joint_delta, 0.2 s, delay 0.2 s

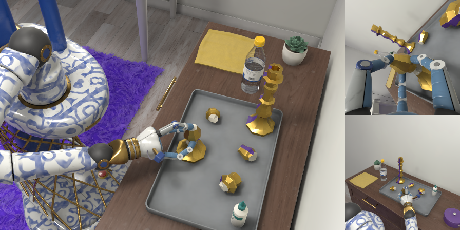R joints 73 100 65 128 47 9 20, 504 174 898, 45 89 -7, -5 -5 -100, 43, tips 0 -30 146, 25 14 146, -26 15 146. Torso joints 519. Base. Camera 939 -371 1835, -42 47 -77, 74 67 0

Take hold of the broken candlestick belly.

R521534515522502439485485t500510497i495495498m509490496 B500500500
